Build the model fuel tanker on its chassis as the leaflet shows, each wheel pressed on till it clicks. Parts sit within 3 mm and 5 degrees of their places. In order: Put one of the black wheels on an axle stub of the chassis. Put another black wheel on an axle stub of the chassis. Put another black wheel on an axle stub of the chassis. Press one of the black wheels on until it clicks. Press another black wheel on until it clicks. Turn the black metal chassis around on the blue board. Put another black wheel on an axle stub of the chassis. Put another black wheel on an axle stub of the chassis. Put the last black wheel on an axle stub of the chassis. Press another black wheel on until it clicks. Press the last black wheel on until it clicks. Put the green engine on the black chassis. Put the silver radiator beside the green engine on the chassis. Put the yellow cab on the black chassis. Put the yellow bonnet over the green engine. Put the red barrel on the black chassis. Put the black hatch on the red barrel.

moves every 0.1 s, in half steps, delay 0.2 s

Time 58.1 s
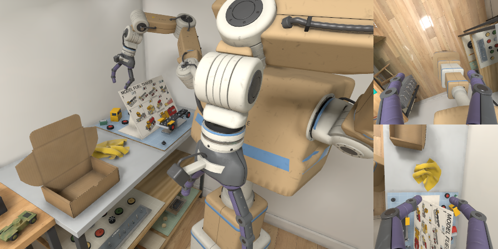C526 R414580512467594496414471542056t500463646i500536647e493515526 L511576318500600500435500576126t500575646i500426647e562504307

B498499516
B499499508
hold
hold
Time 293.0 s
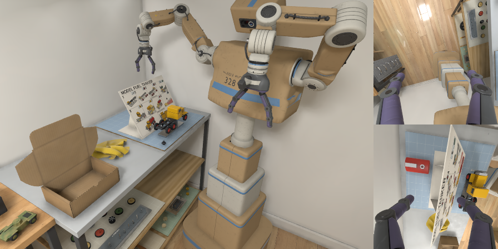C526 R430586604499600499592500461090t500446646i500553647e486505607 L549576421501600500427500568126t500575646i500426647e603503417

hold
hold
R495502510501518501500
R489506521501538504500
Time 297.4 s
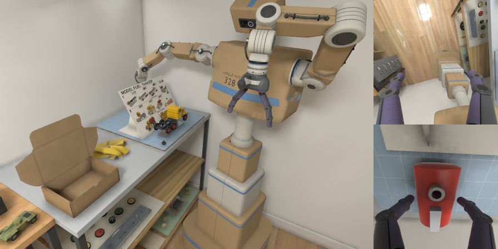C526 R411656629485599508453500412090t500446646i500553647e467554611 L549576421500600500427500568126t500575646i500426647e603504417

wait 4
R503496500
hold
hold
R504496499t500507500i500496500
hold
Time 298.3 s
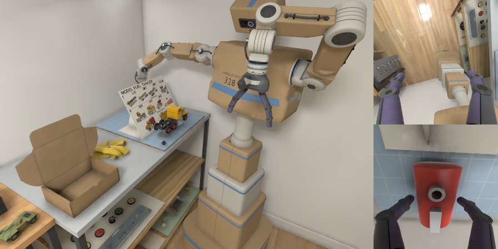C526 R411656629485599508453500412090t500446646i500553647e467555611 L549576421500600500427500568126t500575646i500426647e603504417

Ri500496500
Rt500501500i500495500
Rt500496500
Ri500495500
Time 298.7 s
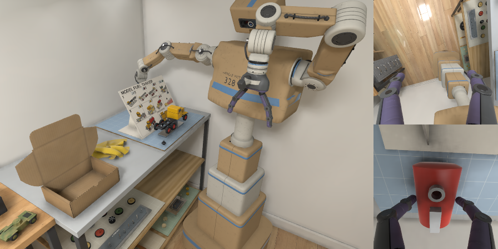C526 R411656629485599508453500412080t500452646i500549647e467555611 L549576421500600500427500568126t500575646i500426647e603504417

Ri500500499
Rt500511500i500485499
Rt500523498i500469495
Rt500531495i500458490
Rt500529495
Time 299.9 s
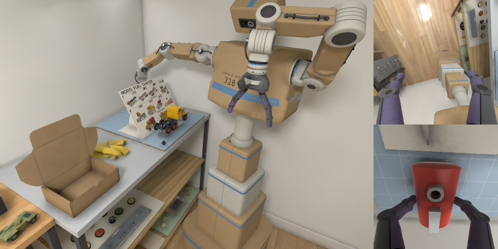C526 R411656629485599508453500412072t500454646i500543646e467555611 L549576421500600500427500568126t500575646i500426647e603504417

R498428504
R498410504
R500398503
R503386500
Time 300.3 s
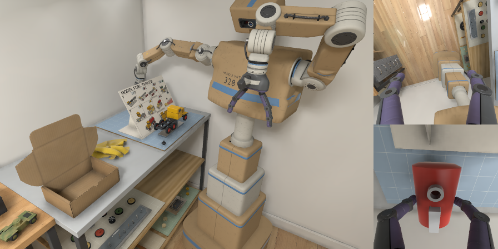C526 R410646630485599508453500412072t500454646i500543646e469549613 L549576421501600500427500568126t500575646i500426647e603504417

R509382498
R512382495
R513382496e509434486
R511380498e507420472
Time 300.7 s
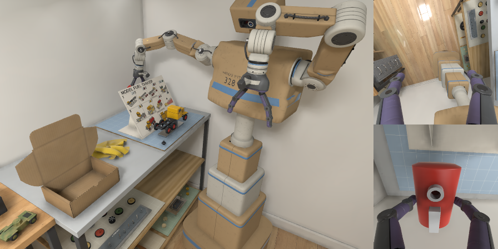C526 R410622630485598508453500412072t500454646i500543646e472538615 L549576421501600500427500568126t500575646i500426647e603504417

R507382496e501422459
R506390495e495436453
R504404499e494448452
R503424500e491462457
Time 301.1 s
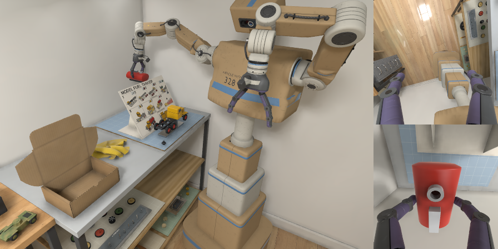C526 R411597630485599508453500412072t500454646i500543646e475522610 L549576421501600500427500568126t500575646i500426647e603503417

R504444499
R506466500
hold
R504496502
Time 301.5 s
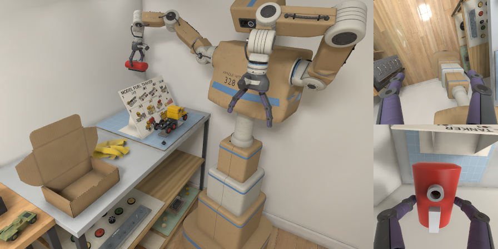C526 R411580629485599508453500412072t500454646i500543646e474512602 L549576421501600500427500568126t500575646i500426647e603503417

hold
hold
B503505499
B508515497
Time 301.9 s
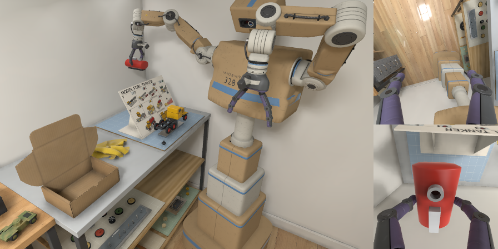C526 R411579629485599508453500412072t500454646i500543646e474512601 L549576421501600500427500568126t500575646i500426647e603503417

B513525495
B518534493
B523542492
B526549491
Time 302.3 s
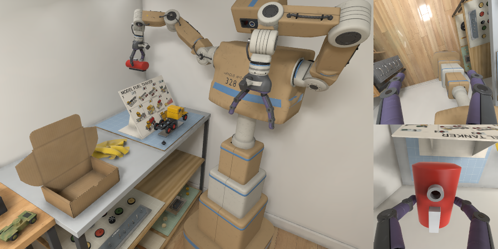C526 R414580625486599508452500412072t500454646i500543646e477512595 L550575415501600500428500569126t500575646i500426647e605504410

B528553490
B530556489
B531558489
B531557489
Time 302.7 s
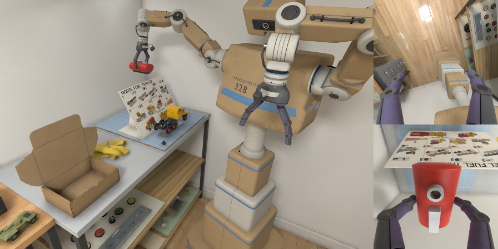C526 R424579606486599509450500413072t500454646i500543646e486512576 L555576393500600500429500571126t500575646i500426647e609504387

B528552490
B525547491
B521540493
B517532494
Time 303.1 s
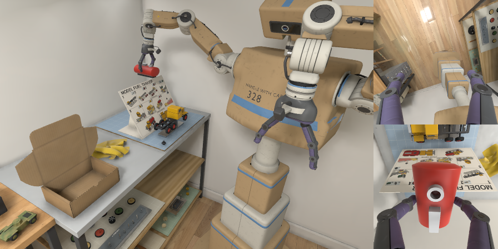C526 R436579585486599509447500415072t500454646i500543646e497512553 L560576367500600501432500573126t500575646i500426647e613503360

B512522496
B506511498
hold
hold
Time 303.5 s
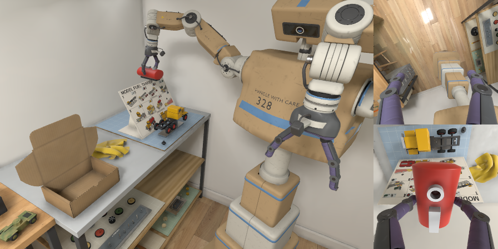C526 R443579572486599510445500416072t500454646i500543646e502512539 L562576352500600501433500574126t500575646i500426647e615503345

hold
hold
hold
hold
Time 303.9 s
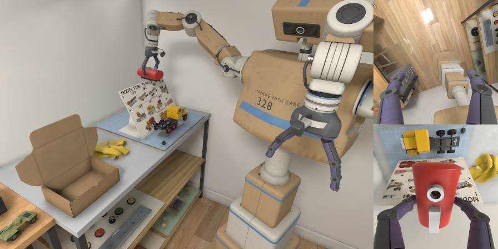C526 R443580573486599509445500416072t500454646i500543646e502512538 L562575353501600500433500574126t500575646i500426647e616503343

hold
hold
hold
R507498498500498500500
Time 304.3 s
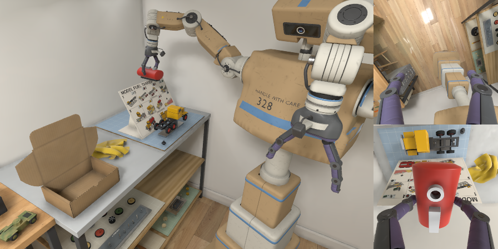C526 R443579572486599509445500416072t500454646i500543646e503512538 L562576352501600500433500574126t500575646i500426647e616503343

R517508488500488500500
R529520478500476497500
R543532469498462496500
R554544460498448496500
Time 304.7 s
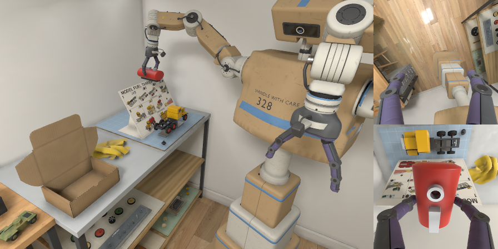C526 R444581571486599509449500414072t500454646i500543646e505512540 L562576352501600500433500574126t500575646i500426647e616503343

R563552453498440496500
R566556447498436496500
R567558445498434496500
R567560445497434497500
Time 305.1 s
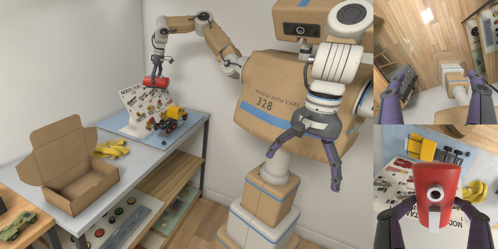C526 R454591563487599503483501401072t500454646i500543646e518513551 L562576352501600500433500574126t500575646i500426647e616503343

R567556445496434499500
R570554445497432500500
R572552447497432500500
R573552445496434502500
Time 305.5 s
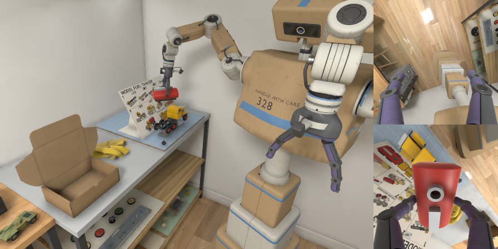C526 R468604550488599496533500406072t500454646i500543646e529516558 L562576352501600500433500574126t500575646i500426647e615503343

R566552450494440503500
R555550456496446504500
R541544467497456503500
R529534478497468503500
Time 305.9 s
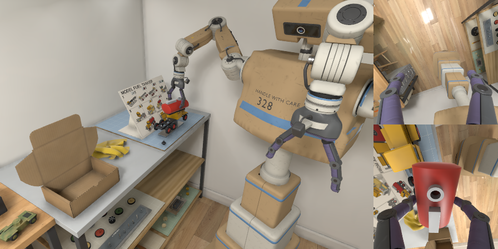C526 R483617538490599489574499433072t500454646i500543646e535519561 L562576352501600500433500574126t500575646i500426647e615503344

R515516490499484501500
hold
R504498498
hold
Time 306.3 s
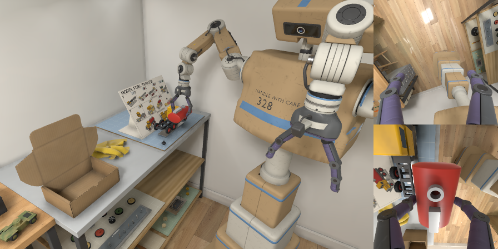C526 R489625533491598485588500453072t500454646i500543646e535522562 L562576352501600500433500574126t500575646i500426647e615503344

R503496500
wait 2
R490496507
R475496515
R461498524
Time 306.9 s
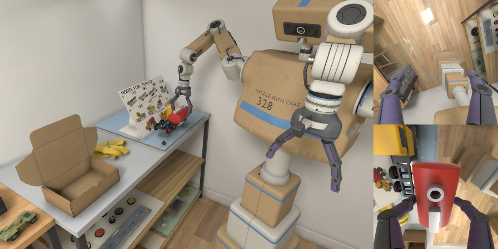C526 R489625533492598485589500454072t500454646i500543646e535522562 L562576352501600500433500574126t500575646i500426647e615503344

R450496530
R445496533500500503500
R446496532
R450500527
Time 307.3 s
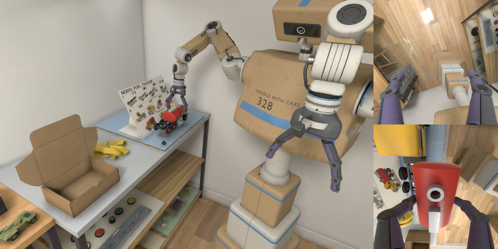C526 R481625538492598485589500454072t500454646i500543646e530523562 L562576352500600500433500574126t500575646i500426647e615503344

R458508524
R474522516503500503500
R488530508
R497528503
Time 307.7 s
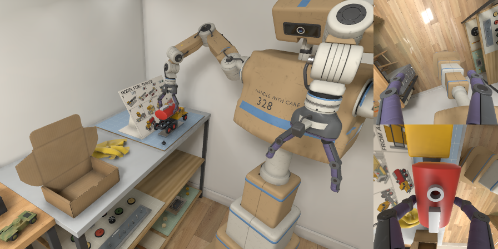C526 R469626544491598484589500454072t500454646i500543646e522526560 L562576352500600500433500574126t500575646i500426647e615503343

R501522501
hold
R503500500
hold
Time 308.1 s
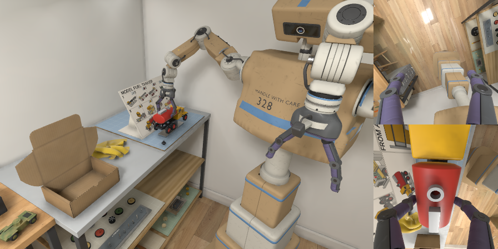C526 R467633545491598485589501454072t500454646i500543646e519530560 L562576352500600500433500574126t500575646i500426647e616503343

hold
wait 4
R503500500499500499500
R503504500
R503506500
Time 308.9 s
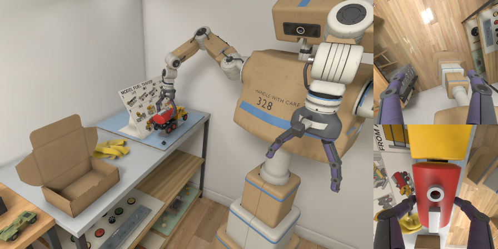C526 R467634545491598485589502454072t500454646i500543646e518530560 L562576352501600500433500574126t500575646i500426647e615503343

R504506498
R504508498
R503508500
R503506500
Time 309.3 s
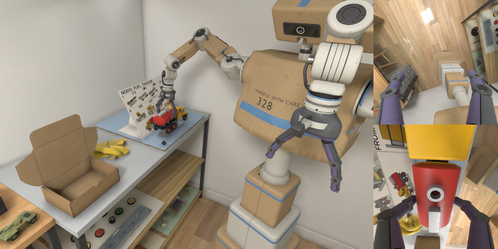C526 R467636545491598485589501454072t500454646i500543646e517531560 L562576352501600500433500574126t500575646i500426647e615503343

R503502500
hold
hold
hold
hold
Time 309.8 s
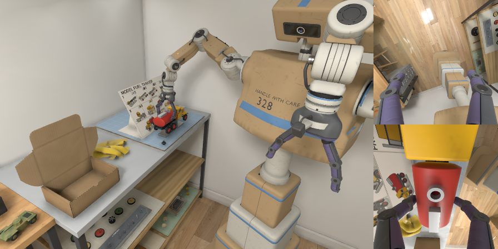C526 R467638545491598485589501454073t500454646i500544646e517532560 L562576352501600500433500574126t500575646i500426647e615503343

R503498500t500516499i500477497
Rt500499500i500499500
Rt500498500i500502500
Rt500496500i500503500
Rt500494500i500507500
Rt500494500i500507500
Rt500498500i500504500
hold
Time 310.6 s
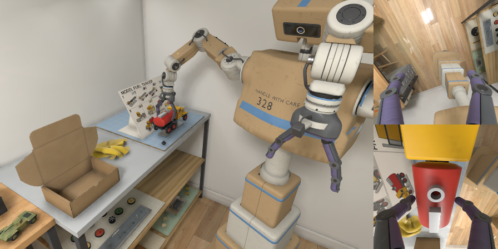C526 R467638545491598485589501454085t500448646i500550647e517532560 L562576352501600500433500574126t500575646i500426647e615503343

hold
Rt500501500
R503492500
R503486500
R504472498
R504454498
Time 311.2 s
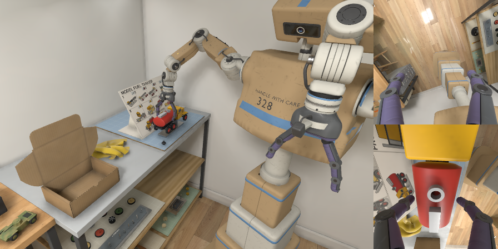C526 R467637545491598485589501454088t500448646i500552647e517532560 L562576352501600500433500574126t500575646i500426647e615503343

R503446500
R503450500
R504466498
R503484500
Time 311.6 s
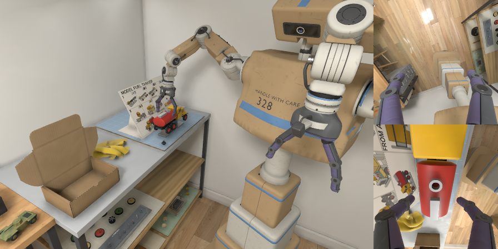C526 R467629545491598485589501454088t500448646i500552647e520528560 L562576352501600500433500574126t500575646i500426647e615503343

hold
hold
hold
R507492487500514497500t500511500i500488500
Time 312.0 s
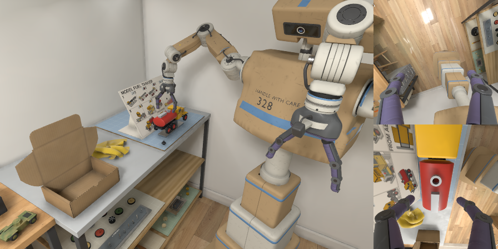C526 R467625545491598485589501454088t500448646i500552647e521526560 L562576352501600500433500574126t500575646i500426647e615503343

R506486473500532494500t500512500
R507482463501546493500i500488500
R508478456501554490500t500505500i500488500
R508476450500558489500t500503500i500488500e489512500
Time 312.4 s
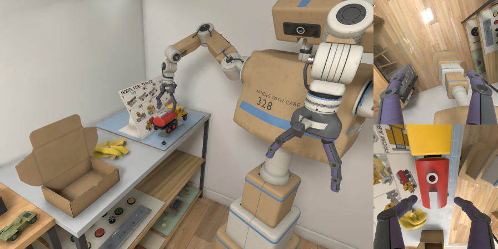C526 R467624542492599486583499444071t500456646i500544647e521526560 L562576352501600500433500574126t500575646i500426647e615503343

R507476452498558490500t500509500i500488500
R508480456500560492500t500512500i500488500
R508488456500560492500t500512500i500490500
R513504454500560492500t500512500i500495500
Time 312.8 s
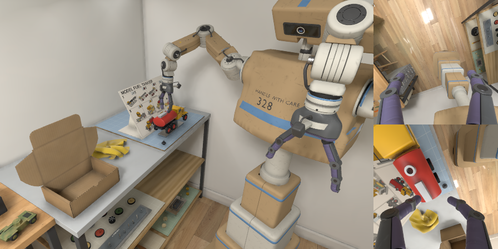C526 R468620532493599489552494415051t500463646i500530647e519527559 L562576352501600500433500574126t500575646i500426647e615503344

R515520454501558493500t500505500i500496500
R517532456501560493500i500499500
R517542456501560493500t500503499i500492498
R509548461501558493500t500501500i500499500
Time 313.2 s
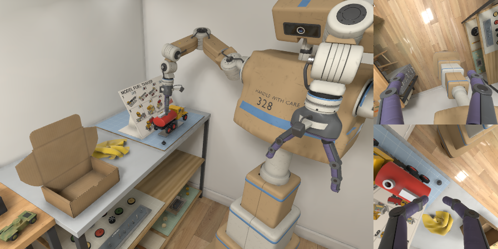C526 R470621523495600493509493401027t500477646i500522647e514531558 L562576352501600500433500574126t500575646i500426647e615503344

R499550469503560494500t500504499i500495499
R491552483503562497500t500501500i500503501
R489554498503560497500
R489552503503560497500
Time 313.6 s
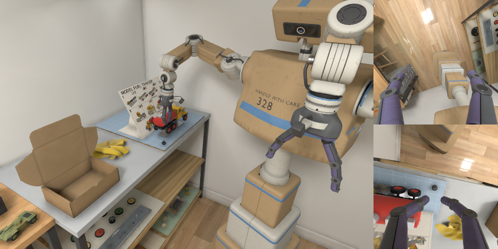C526 R472632514498600496464495407022t500479646i500518646e504540554 L562576352500600500433500574126t500575646i500426647e615503344

R489548506503558497500
R490542507503550500500
R492530506503538500500
R497514503503522500500
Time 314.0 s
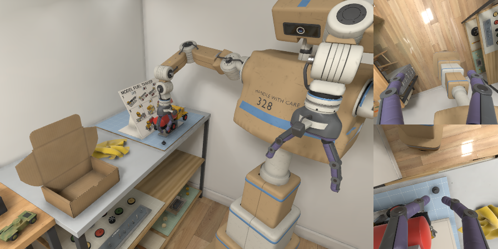C526 R468644514500600499426499433023t500480646i500520647e499547551 L562576352500600500433500574126t500575646i500426647e616503343

hold
hold
hold
hold
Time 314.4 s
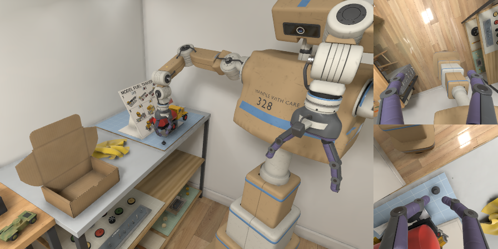C526 R467649515500600500415501447023t500480646i500520647e497550549 L562576352501600500433500574126t500575646i500426647e616503343

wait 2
R503508503
R503522503499500501500
R501532501
R503536503
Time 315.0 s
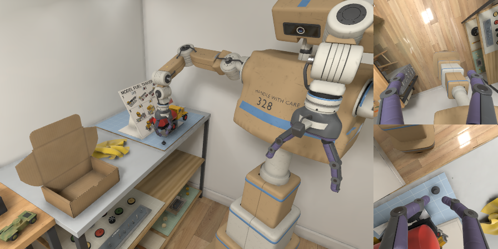C526 R467650515500600500415500447023t500480646i500520647e497550549 L562576352501600500433500574126t500575646i500426647e616503343

R501534501
R503528500
R503520500
R503512500
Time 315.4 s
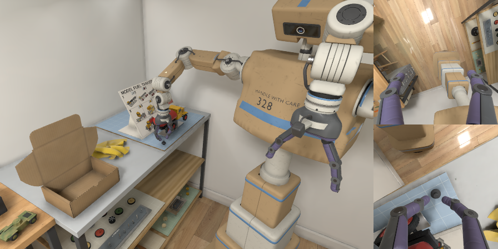C526 R467658516500600500415500447023t500480646i500520647e496554548 L562576352501600500433500574126t500575646i500426647e616503343

R504504501
hold
hold
hold
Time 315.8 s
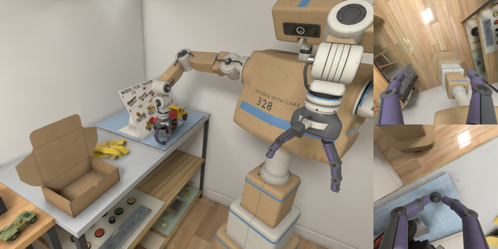C526 R467661516500600500415500447023t500480646i500520647e495556547 L562576352501600500433500574126t500575646i500426647e616503343

hold
Rt500504500i500495500
hold
Rt500504500i500495500
Rt500504501i500495500
Rt500504501i500495500
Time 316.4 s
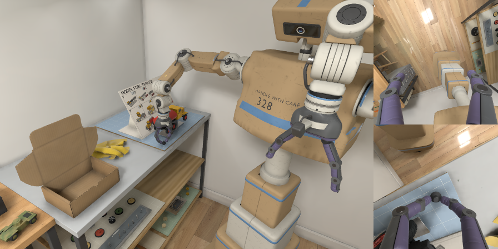C526 R467661516500600500415500447016t500483646i500516647e495556547 L562576352501600500433500574126t500575646i500426647e616503343

R503498500t500505500i500494500
Rt500506499i500494499
Rt500502499i500496499
Rt500505498i500493497
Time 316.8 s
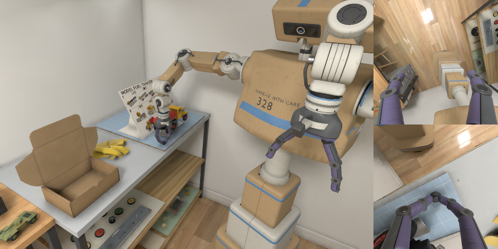C526 R467661516499600500415499447010t500486647i500513648e495556547 L562576352500600500433500574126t500575646i500426647e616503343

Rt500508497i500488495
Ri500488495
Rt500508497
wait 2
R503486500
R503472500
R503456500500504500500
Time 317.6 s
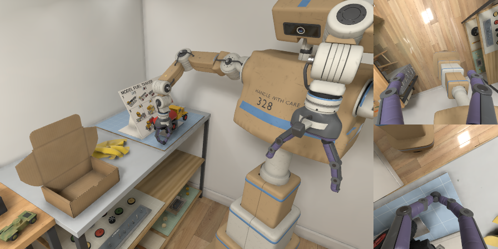C526 R467661516499600500415499447009t500487647i500513647e495556547 L562576352501600500433500574126t500575646i500426647e615503344

R504440498500510500500
R504426493499522499500
R505418491499532499500
R511412491500540500500
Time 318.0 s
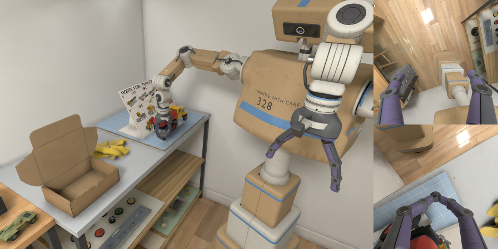C526 R467653516499600500413499450008t500488646i500513647e497551549 L562576352501600500433500574126t500575646i500426647e616503343

R518412495501542499500
R525414518501544499500
R527420544501540499500e545436523
R516430567499538499500e554418518
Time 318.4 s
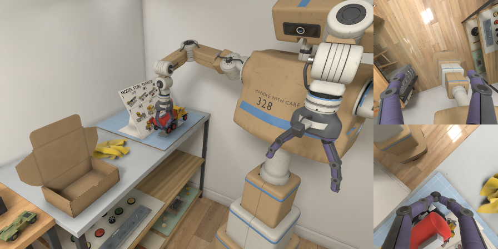C526 R468637514499600499404499472008t500488646i500513647e501544552 L562576352501600500433500574126t500575646i500426647e616503344

R504442583499536499500e553428511
R493460592500538500500
R490476592500540500500
R497482585501542499500
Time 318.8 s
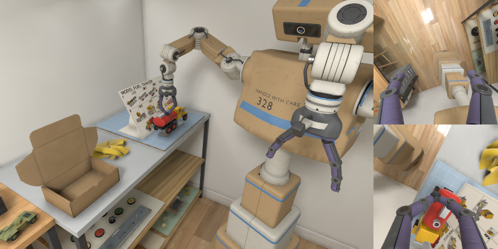C526 R472619528499600500400499506007t500488646i500512647e513528556 L562576352500600500433500574126t500575646i500426647e615503343

R504482578501542499500
R508480562500534500500
R507482545501524501500
R506488522503514500500
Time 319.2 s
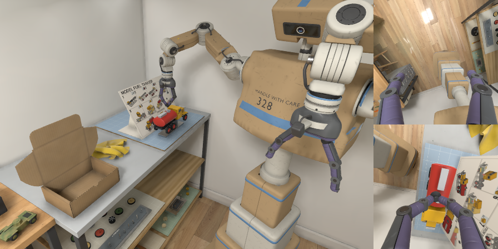C526 R470615547500600500407500536007t500488646i500512647e519524558 L562576352501600500433500574126t500575646i500426647e615503343

hold
hold
hold
hold
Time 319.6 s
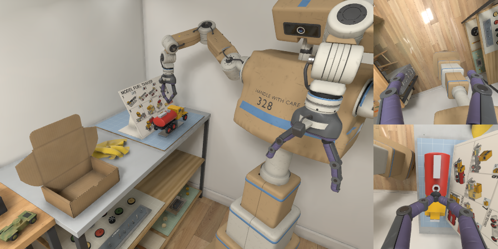C526 R471613553500600500412500547007t500488646i500512647e521523558 L562576352500600500433500574126t500575646i500426647e615503343

hold
hold
R503506500
R503518500499500501500
R501530501500500503500
